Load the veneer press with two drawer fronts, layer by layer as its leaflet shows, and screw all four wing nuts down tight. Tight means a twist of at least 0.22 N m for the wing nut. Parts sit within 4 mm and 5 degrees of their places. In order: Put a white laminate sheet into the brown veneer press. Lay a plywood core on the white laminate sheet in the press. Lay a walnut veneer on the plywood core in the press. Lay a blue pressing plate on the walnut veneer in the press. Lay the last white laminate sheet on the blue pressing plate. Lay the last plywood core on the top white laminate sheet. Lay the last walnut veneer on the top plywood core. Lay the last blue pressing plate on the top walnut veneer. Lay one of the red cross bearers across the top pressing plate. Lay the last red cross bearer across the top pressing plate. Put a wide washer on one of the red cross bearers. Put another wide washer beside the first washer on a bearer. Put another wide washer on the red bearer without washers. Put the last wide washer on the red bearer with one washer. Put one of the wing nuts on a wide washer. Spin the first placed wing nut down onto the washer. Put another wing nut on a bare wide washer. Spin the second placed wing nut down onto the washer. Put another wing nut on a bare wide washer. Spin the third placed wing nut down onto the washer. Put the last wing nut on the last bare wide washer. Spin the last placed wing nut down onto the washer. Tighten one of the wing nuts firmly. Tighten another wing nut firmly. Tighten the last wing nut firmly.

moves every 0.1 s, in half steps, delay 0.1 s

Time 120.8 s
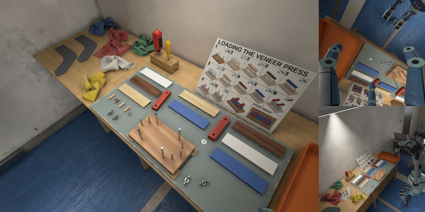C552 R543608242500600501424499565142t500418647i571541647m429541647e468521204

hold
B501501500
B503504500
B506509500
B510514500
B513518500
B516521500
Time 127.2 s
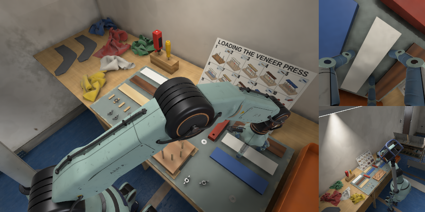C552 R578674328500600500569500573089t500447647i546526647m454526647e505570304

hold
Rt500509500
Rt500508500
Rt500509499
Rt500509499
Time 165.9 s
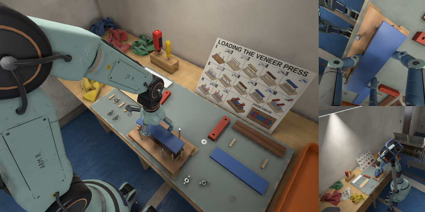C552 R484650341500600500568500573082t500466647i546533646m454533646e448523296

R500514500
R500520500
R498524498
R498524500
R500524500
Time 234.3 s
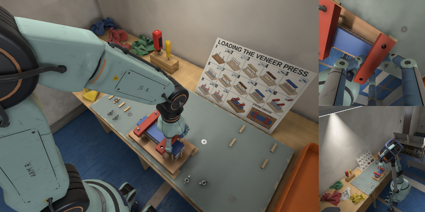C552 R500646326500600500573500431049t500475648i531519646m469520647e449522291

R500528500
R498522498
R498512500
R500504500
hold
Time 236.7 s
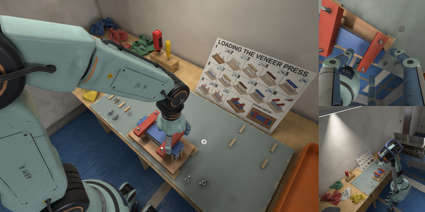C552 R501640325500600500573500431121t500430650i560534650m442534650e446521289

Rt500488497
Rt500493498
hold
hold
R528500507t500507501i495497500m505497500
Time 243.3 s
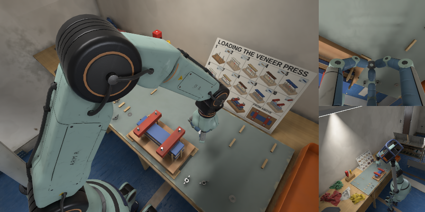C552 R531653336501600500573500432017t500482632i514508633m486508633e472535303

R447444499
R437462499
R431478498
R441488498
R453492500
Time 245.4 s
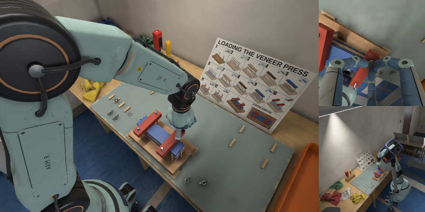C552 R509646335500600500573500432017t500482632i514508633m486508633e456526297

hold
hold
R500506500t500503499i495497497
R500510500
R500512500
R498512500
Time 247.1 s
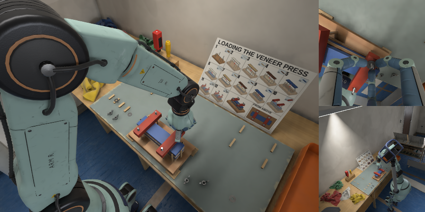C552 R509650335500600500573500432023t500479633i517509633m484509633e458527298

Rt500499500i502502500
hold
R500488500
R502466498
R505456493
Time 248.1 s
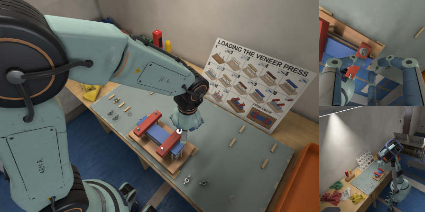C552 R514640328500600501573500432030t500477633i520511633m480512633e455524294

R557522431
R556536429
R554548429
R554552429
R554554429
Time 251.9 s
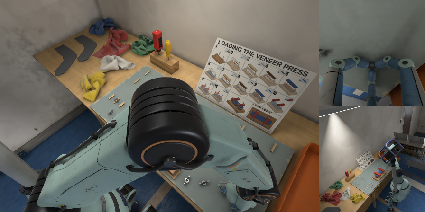C552 R554678279500600500573500432017t500483632i515508632m485508632e497550282

hold
R498484502
R494468503
R482456511
R465456520
R445452532
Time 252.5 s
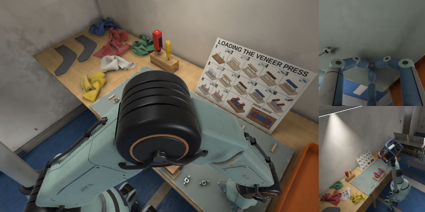C552 R552672280500600501573500432017t500483632i515508632m485508632e493545283

R428448543
R421448549
R417446549
R417446549
R417446549
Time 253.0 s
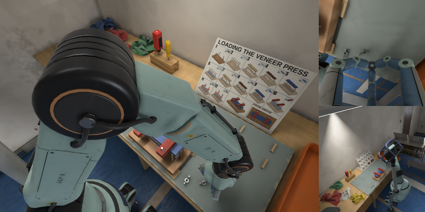C552 R533659291500600500573500432017t500483632i515508632m485508632e474532287

R416444552
R418446551
R418450551
R418456551
R417468549
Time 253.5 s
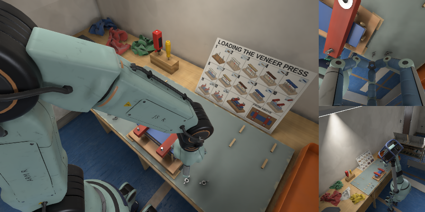C552 R508643306500600500573500432017t500483632i515508632m485508632e446521286

R421480549
R436488540
R454492528500500500500
R475496517
hold
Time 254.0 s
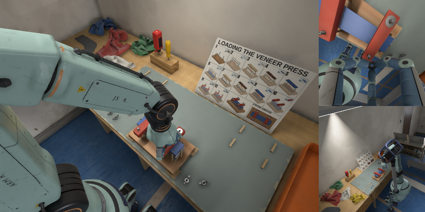C552 R492639316501600500573499432017t500483632i515508632m485508632e436519282

hold
hold
hold
hold
hold
R500520500
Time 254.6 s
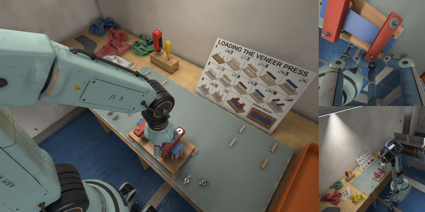C552 R491639317500600500573500432017t500483632i515508632m485508632e436519282

R500536500
R500532500
R500520500
R498510500
R498506500
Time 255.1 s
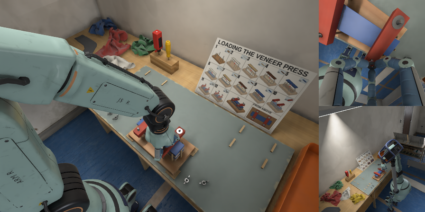C552 R491645317500600500573500432017t500483632i515508632m485508632e440519285

R500504500
R502504500
hold
hold
hold
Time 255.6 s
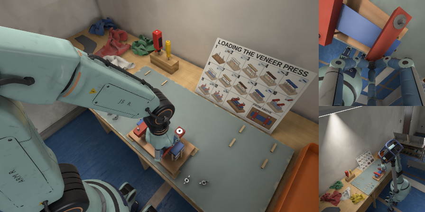C552 R491646317500600500573500432017t500483632i515508632m485508632e441520285

R498506500
R498510500
R500512500
R500512500
R500510500
R500508500
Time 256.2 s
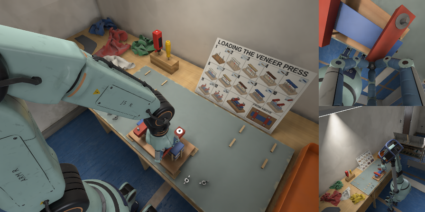C552 R491649317500600500573500432017t500483632i515508632m485508632e443520286

hold
hold
hold
Rt500501499i498499499m502499499
Rt500500501i499500500m501500500
Rt500498500i502501500m498501500
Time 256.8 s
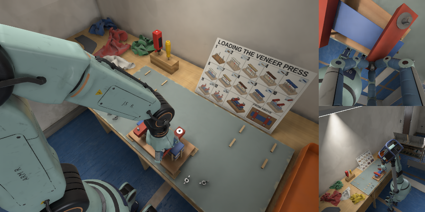C552 R491650317500600500573500432017t500483632i515508632m485508632e444520287

Rt500495500i504502500m496502500
Rt500495500i505503500m495503500
Rt500496500
hold
hold
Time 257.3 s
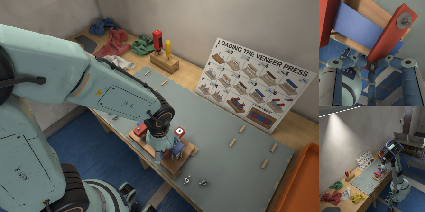C552 R491650317500600500573500432027t500478632i519511632m481511632e444520287

R498488500
R498466500
R495456505
R492462514500498502500
R483474527500492502500
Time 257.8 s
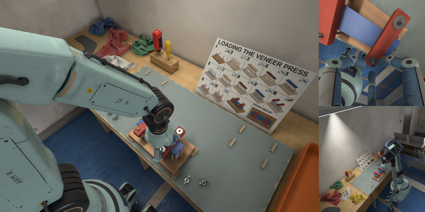C552 R490644317500600500573500432029t500477632i520511632m480511632e439519284

R471488544500486500500
R460496562500480500500
R450500574500476500500
R444500583500472502500
R442500585502470502500
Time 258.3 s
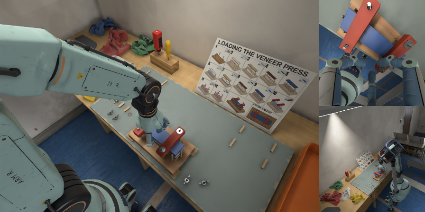C552 R482640331501600500582499443029t500477632i520511632m480511632e438519283

R440502588502468502500
R440502588502470502500
R444508585502470502500
R449518578502472502500
R450534574500474502500
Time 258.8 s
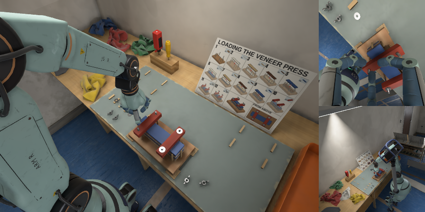C552 R466641354500600500595499468029t500477632i520511632m480511632e441521293

R452552572500476502500
R457564565502478502500
R463574553502480502500
R469580544502484502500
R474580537502490502500
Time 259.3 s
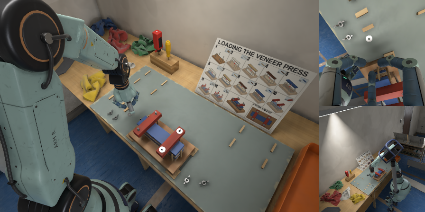C552 R454655371500600499599500489029t500477632i520511632m480511632e443529313

R481570528502494502500
R485558521
R492536514
R497516505
hold
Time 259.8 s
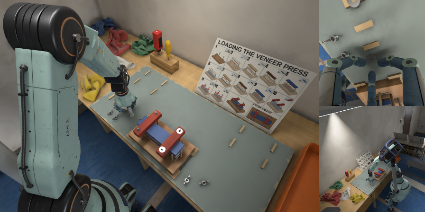C552 R449672379499600500600501495029t500477632i520511632m480511632e444539328

R500500500
hold
hold
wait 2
R498518500
R496534503
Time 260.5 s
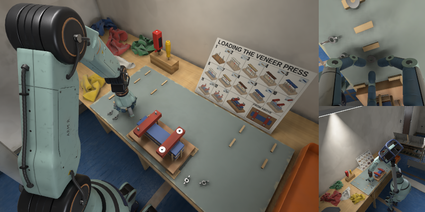C552 R449672379499600500600501495029t500477632i520511632m480511632e444539328

R496532503
R498520502
R500510498
R500504500
hold
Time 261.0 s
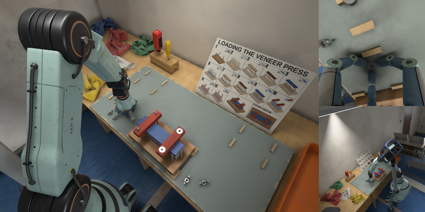C552 R448678379499600500600501495029t500477632i519511632m480511632e445542333

hold
Rt500506500i496498500m504498500
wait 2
Rt500503500i496498500m504498500
Rt500503501i496498501m504498501
Ri496498501m504498501
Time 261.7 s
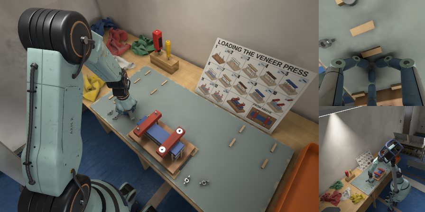C552 R448678379499600500600501495019t500483632i515509632m484509632e445542333

Rt500500499i499499499m501499499
Rt500502497i496498496m504498496
Ri496497496m504497496
Rm504498497
hold
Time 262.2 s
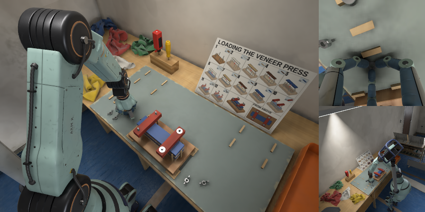C552 R448678379499600500600501495017t500484632i514509632m485509632e445542333

Ri496498498
hold
R500492500
R500474500
R504452497
R511434492
R524420486
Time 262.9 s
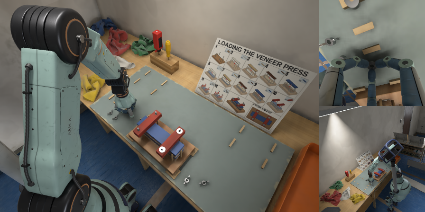C552 R448671379499600501600501495017t500484632i514508632m485508632e444537326

R539410479
R552412472
R563424464
R570434459
R577444456498500498500
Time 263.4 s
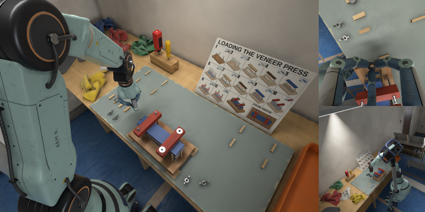C552 R461648372499600501600501495017t500484632i514508632m485508632e445527307

R581456455
R581470455
R572482459
R557490468
R539494479
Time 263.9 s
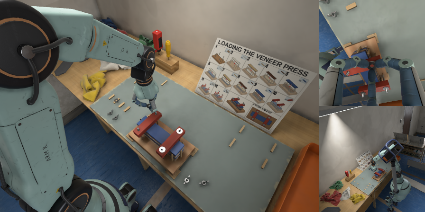C552 R482639360499600501600501495017t500484632i514508632m485508632e447524299

hold
hold
hold
R500500500
hold
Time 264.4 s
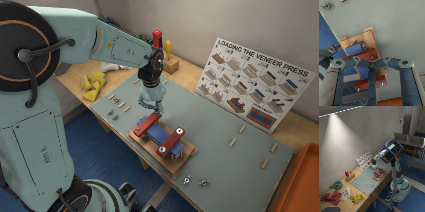C552 R485639358500600500600500495017t500484632i514508632m485508632e448524299

hold
hold
R498518500
R498534500t500502499i496497497
R498534500
R498522498
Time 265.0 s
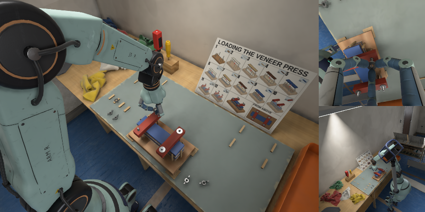C552 R485643358500600500600500495017t500483632i514508632m485508632e449525301

R498512498
R500506500
hold
R500504500
R500502500
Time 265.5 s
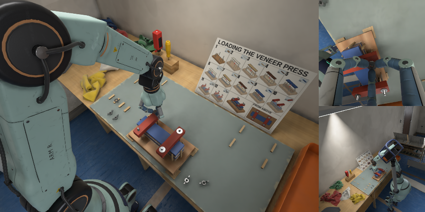C552 R485646358500600500600500495017t500483632i514508632m485508632e450526303

hold
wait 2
R500506500
R500510500
R500512500
R500512500
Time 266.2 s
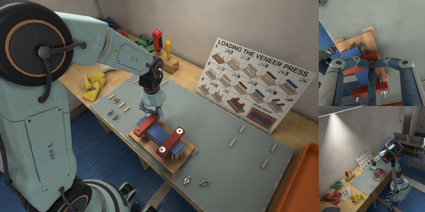C552 R485647358500600500600500495017t500483632i514508632m485508632e450526303

R500512500
R500508500
R500504500
hold
hold
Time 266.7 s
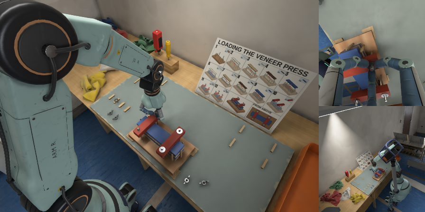C552 R485650358500600500600500495017t500483632i514508632m485508632e451527305

Ri497498498m503499499
Rt500501500i499499500m501500500
Rt500499500i501501500m499501500
Rt500496500i503502500m497502500
Rt500494500i505503500m495503500
Rm496502500
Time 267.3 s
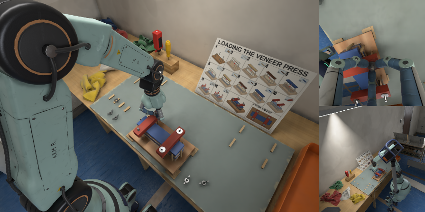C552 R485650358500600500600500495020t500482632i515509632m484509632e451527305

hold
Rt500499500
R500496500
R500478500
R498458500
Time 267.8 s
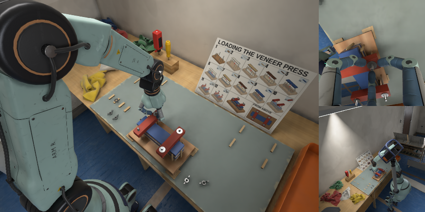C552 R485649358500600500600500495029t500477632i519511633m480511632e451527305

R491456506
R482466515
R468482526500496500500
R454496537500492500500
R441506547500488500500
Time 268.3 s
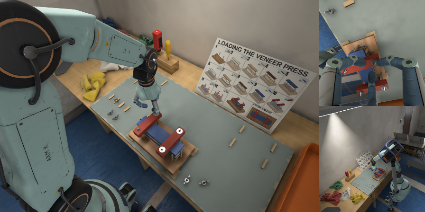C552 R479640362500600501600500497029t500477632i520511633m480511632e447524301

R433516555500486502500
R429530555500486502500
R427542556500486500500
R429548557500486500500
R427550558502486502500
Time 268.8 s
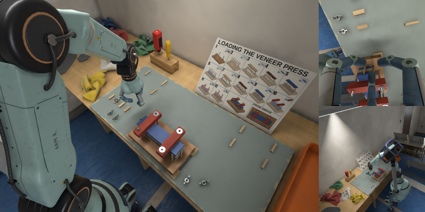C552 R459649378500600499599500511029t500477632i520511633m480511632e445530314

R429548555502486502500
R429548555502486502500
R429550555500486502500
R429550555500486502500
R434544552502488502500
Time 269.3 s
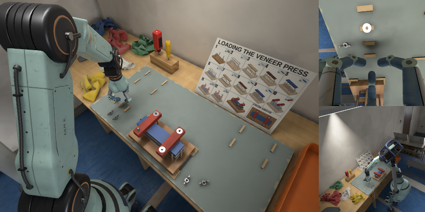C552 R441661392500600499597500522029t500477632i520511633m480511632e440537328

R441540547502490502500
R454532537502494500500
R466524526502496500500
R480512514
hold
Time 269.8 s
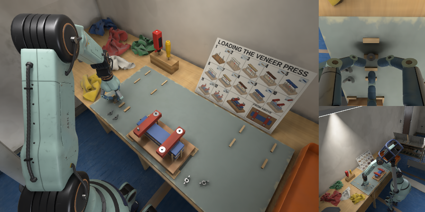C552 R428670402500600500596500529029t500477632i520511633m480511632e434547339

hold
hold
hold
hold
hold
R498516500
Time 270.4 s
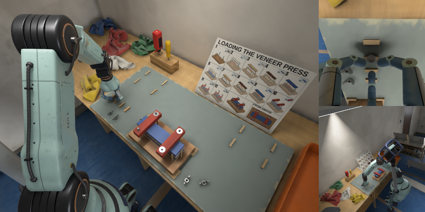C552 R428670402500600500596500529029t500477632i520511633m480511632e434547340

R494532503
R494534503
R498522500
R500510498
hold
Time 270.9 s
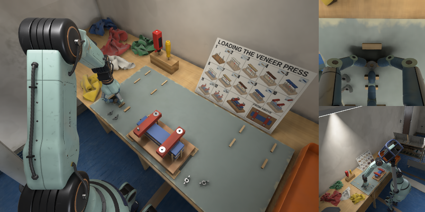C552 R427676402500600500596500529029t500477632i520511633m480511632e433550343

hold
Rt500505500i496498500m504498500
hold
Rt500505500i496498500
Rt500504500i496498500m504498500
Rt500503500i496498500m504498500
